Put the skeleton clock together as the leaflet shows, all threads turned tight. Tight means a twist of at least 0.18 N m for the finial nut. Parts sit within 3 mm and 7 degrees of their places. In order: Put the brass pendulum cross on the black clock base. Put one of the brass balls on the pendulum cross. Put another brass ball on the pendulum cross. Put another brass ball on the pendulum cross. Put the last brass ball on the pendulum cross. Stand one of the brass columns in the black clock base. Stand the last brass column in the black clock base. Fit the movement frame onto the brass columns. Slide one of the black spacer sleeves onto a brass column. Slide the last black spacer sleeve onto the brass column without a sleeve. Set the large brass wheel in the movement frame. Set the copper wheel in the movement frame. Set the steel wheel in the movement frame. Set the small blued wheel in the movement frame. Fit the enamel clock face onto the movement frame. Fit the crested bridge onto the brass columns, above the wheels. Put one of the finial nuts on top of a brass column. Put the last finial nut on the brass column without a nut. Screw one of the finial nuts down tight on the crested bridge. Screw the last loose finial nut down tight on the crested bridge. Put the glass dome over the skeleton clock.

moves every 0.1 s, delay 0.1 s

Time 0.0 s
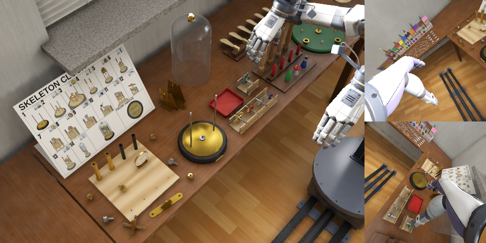C554 R571755511500600500429500429096t515488623i521606624m504606625r487607622l472604602e609766580 L597726408500600500571500571096t515512623i521394624m504394625r487393622l472396602e689697391

hold
R500498500 L500498500
R500491500e500491500 L500491500e500491500
R500482500e500482500 L500482500e500482500
R500474500e499475500 L500474501e500475501
R501472500e498473500 L501472500e500475502
R500475500e499475500 L500475500e500477501
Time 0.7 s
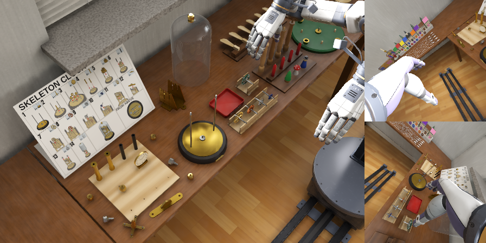C554 R571749511500600500429500429096t515488623i521606624m504606625r487607622l472604602e609760580 L597720408500600500571500571096t515512623i521394624m504394625r487393622l472396602e689691392

R500477500e500477500 L500477500e500477500
R500478500e501478500 L499478500e500477500
R500479500e501479500 L500479500e500478499
R500484500e503483500 L500484500e500481498
hold
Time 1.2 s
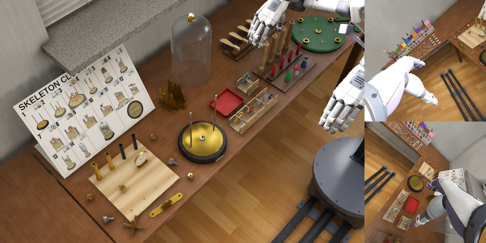C554 R571737511500600500429500429096t515488623i521606624m504606625r487607622l472604602e608748580 L597708408500600500571500571096t515512623i521394624m504394625r487393622l472396602e688680392

hold
hold
hold
hold
hold
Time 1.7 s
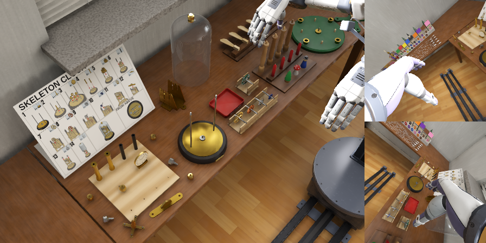C554 R571735510500600500429500429096t515488623i521606624m504606625r487607622l472604602e609746580 L597706408500600500571500571096t515512623i521394624m504394625r487393622l472396602e688677391

hold
L500501502502500500500
L499504505504501500500
L498508509507502500500
L498510513511503501500e501505495
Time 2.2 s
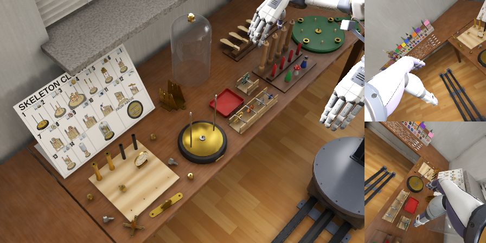C554 R571735511500600500429500429096t515488623i521606624m504606625r487607622l472604602e609746580 L597706409500600502571498570096t515512623i521394624m504394625r487393622l472396602e688678391

L498512516514503501500e501507493
L498513520517503501500e501510492
L498514525521504501500e500514491
L498513529525504501500e501516490
L499511532528503501500e502519488
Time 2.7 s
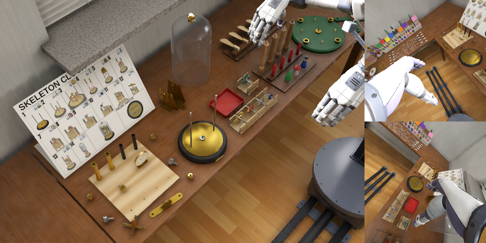C554 R571735511500600500429500429096t515488623i521606624m504606625r487607622l472604602e609746580 L596712419500596527575483564096t515512623i521394624m504394625r487393622l472396602e688682388

L500506534530502501500e502520488
L502502536534501501500e503524486
L502496536537501500500e503525487
L503490534540500499500e503527487
L503482530543498499500e506528486
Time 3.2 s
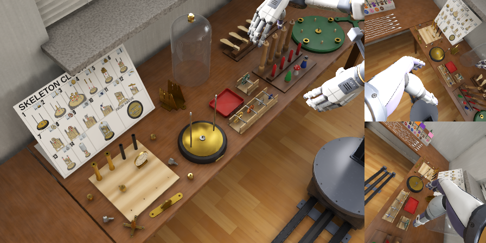C554 R571735511500600500429500429096t515488623i521606624m504606625r487607622l472604602e609746580 L596714438501569572577454544096t515512623i521394624m504394625r487393622l472396602e689692382

L503475524546496497500e507530486
L503468515548494495500e508534486
L501463504550493493500e509535487
L499461492552491492500e512537487
L497461479553490489500e512538489
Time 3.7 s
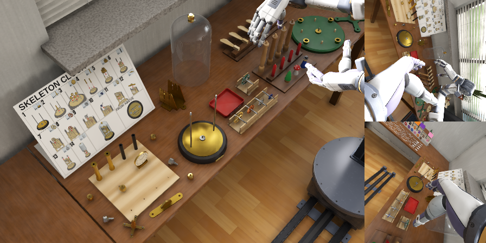C554 R571735511500600500429500429096t515488623i521606624m504606625r487607622l472604602e609746580 L598698449496500600571430503096t515512623i521394624m504394625r487393622l472396602e693707375

L494464464555490487500e514539490
L492470450555490484500e515539492
L490481437557489482500e517541493
L490494428557489479500e520541494
L489510421557489477500e522540495
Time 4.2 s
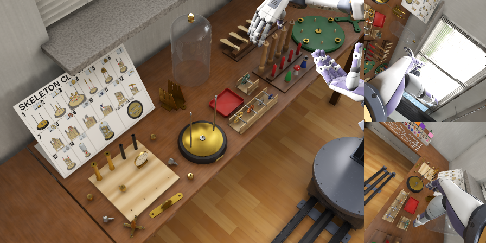C554 R571735511500600500429500429096t515488623i521606624m504606625r487607622l472604602e609746580 L593679429470425559559437450096t515512623i521394624m504394625r487393622l472396602e699725371

L490525418556491475500e523538497
L492543419557492473500e524538499
L496558424557493472500e526538501
L501573433556495471500e527537503
L506583444555497471500e528535505
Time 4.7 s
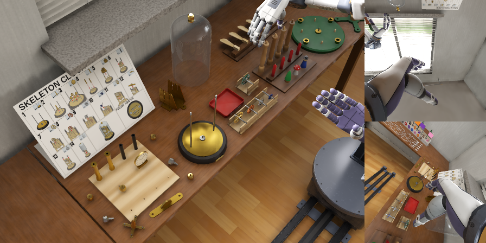C554 R571735511500600500429500429096t515488623i521606624m504606625r487607622l472604602e609746580 L587693387432431475550481416096t515512623i521394624m504394625r487393622l472396602e711744369

L512590458553498471500e529533506
L519594473552500470500e530531507
L525593488551502471500e530529508
L530586500548504472500e530523507
L534572502541504472500e528512502
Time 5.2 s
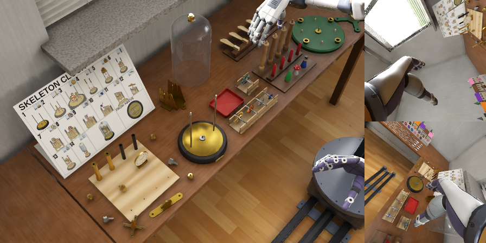C554 R571735511500600500429500429096t515488623i521606624m504606625r487607622l472604602e609746580 L593740367417513446555530422096t515512623i521394624m504394625r487393622l472396602e726759372

L537552492530504471500e525494492
L544540482523504470500
L554539478521504468500
L564543484522503466500
L570540491523502467500
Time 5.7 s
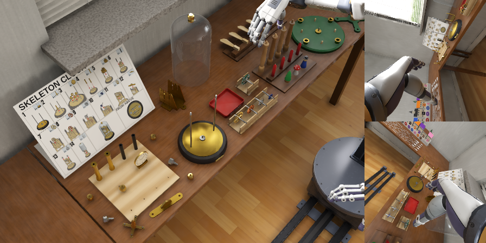C554 R571735511500600500429500429096t515488623i521606624m504606625r487607622l472604602e609746580 L614770363438574473569536438096t515512623i521394624m504394625r487393622l472396602e739757368

L572533497523502469500
L571524500522502472500
L568515502521502474500e527484496
L566507503520503477500
L562501504519503479500
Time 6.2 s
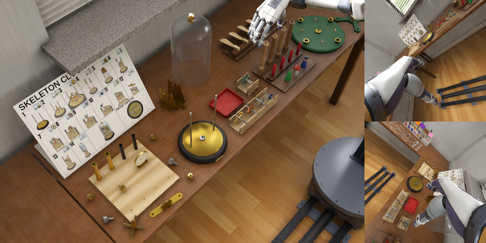C554 R571735511500600500429500429096t515488623i521606624m504606625r487607622l472604602e609746580 L650786363482598507581519445096t515512623i521394624m504394625r487393622l472396602e754751366

L557497505518503481500
L551493505516503483500
L545491505514503486500
L540490504513503488500
L535490503511502490500
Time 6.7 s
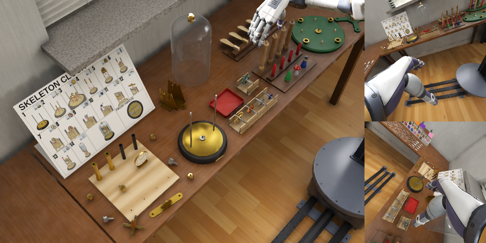C554 R571735511500600500429500429096t515488623i521606624m504606625r487607622l472604602e609746580 L679784366512593535583510445096t515512623i521394624m504394625r487393622l472396602e765745365

L530490502509502491500e511490500
L524491502507502493500
L518492501506501495500
L512495501505501496500
L507497501
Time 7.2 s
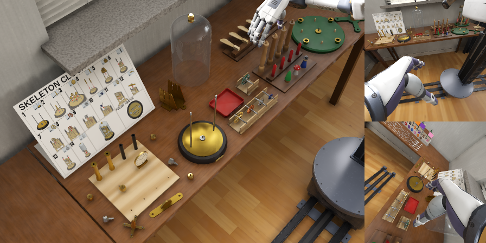C554 R571735511500600500429500429096t515488623i521606624m504606625r487607622l472604602e609746580 L693779367525584548582507444096t515512623i521394624m504394625r487393622l472396602e770741366

hold
L501500500
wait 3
B501500500
B505500500
B512500500
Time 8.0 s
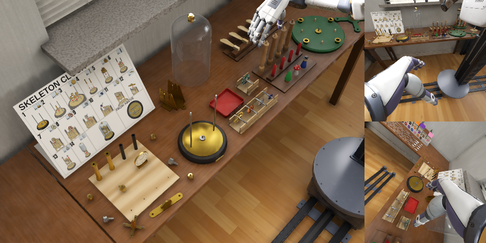C554 R571735511500600500429500429096t515488623i521606624m504606625r487607622l472604602e609746580 L695778368527582550582507443096t515512623i521394624m504394625r487393622l472396602e771741366

B519500500
B525500500
B530500500
B536500500
B542501500
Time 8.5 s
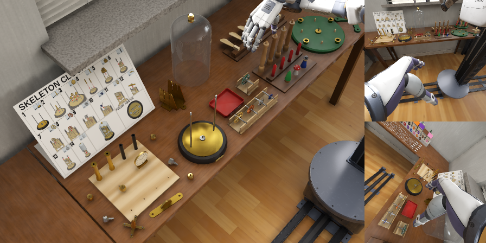C554 R563735503500600500429500429096t515488623i521606624m504606625r487607622l472604602e602746573 L688778360527582550582507443096t515512623i521394624m504394625r487393622l472396602e764741359

B548501500
B552500501
B556500501
B561500500
B565500500
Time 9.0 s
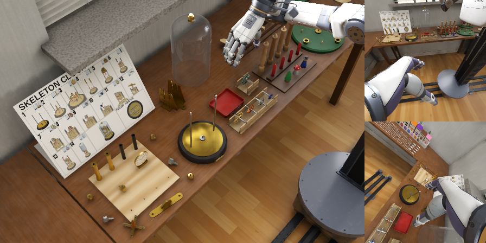C554 R546735485500600500429500429096t515488623i521606624m504606625r487607622l472604602e584746555 L671778343527582550582507443096t515512623i521394624m504394625r487393622l472396602e746741341

B568501500
B570501500
B573500500
B575500501
B577501501
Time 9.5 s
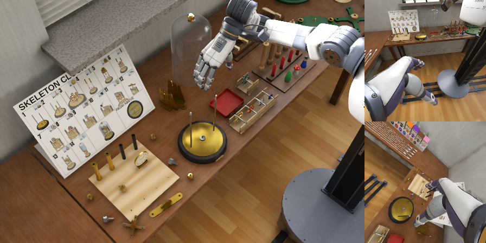C554 R521735460500600500429500429096t515488623i521606624m504606625r487607622l472604602e559746530 L646778317527582550582507443096t515512623i521394624m504394625r487393622l472396602e721741316

B577500500
B577500500
B576501500
B577500501
B575500501
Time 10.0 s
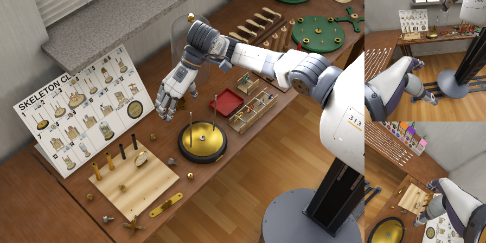C554 R493735432500600500429500429096t515488623i521606624m504606625r487607622l472604602e531746501 L617778289527582550582507443096t515512623i521394624m504394625r487393622l472396602e693741288

B573501500
B570500500
B567499500
B565500501
B561501500
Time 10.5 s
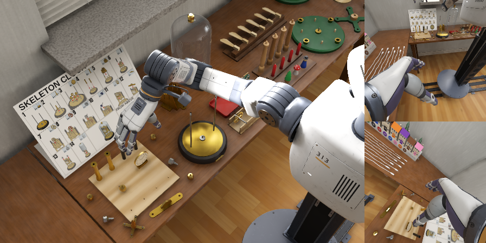C554 R466735405500600500430500429096t515488623i521606624m504606625r487607622l472604602e504746474 L591778262527582550582507444096t515512623i521394624m504394625r487393622l472396602e667741261

B557500500
B552500500
B547500500
B542500500
B536500500
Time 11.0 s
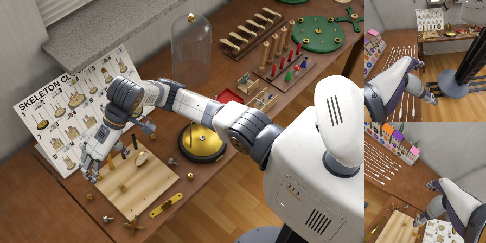C554 R446735384500600500430500429096t515488623i521606624m504606625r487607622l472604602e484746454 L571778242527582550582507444096t515512623i521394624m504394625r487393622l472396602e647741241

B530500501
B524500500
B518500500
B512500500
B506500500
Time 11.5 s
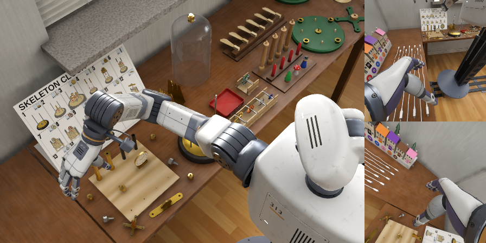C554 R435735373500600500430500429096t515488623i521606624m504606625r487607622l472604602e473746443 L560778231527582550582507444096t515512623i521394624m504394625r487393622l472396602e636741230

B502500498
B500500492
B499500485
B500500477
B500500470
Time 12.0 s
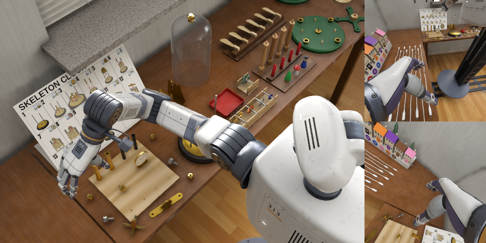C554 R435735376500600500428500430096t515488623i521606624m504606625r487607622l472604602e474746445 L557778231528582549581507442096t515512623i521394624m504394625r487393622l472396602e633741228

B500500464
B500500458
B500500451
B500500445
B500500440
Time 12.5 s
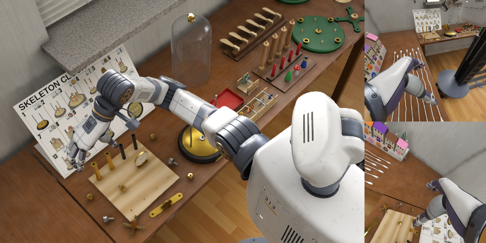C554 R438735395500600500419500441096t515488623i521606624m504606625r487607622l472604602e487746458 L540778235535582545572507431096t515512623i521394624m504394625r487393622l472396602e614741222

B500500435
B500500430
B500500425
B500500422
B500500419
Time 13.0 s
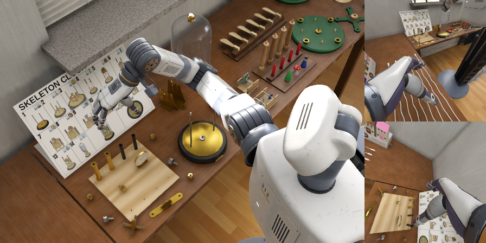C554 R451735428500600500408500462096t515488623i521606624m504606625r487607622l472604602e513746478 L512778248544582535554507416096t515512623i521394624m504394625r487393622l472396602e581741218

B500500416
B500500414
B500500413
B500500413
B500500411
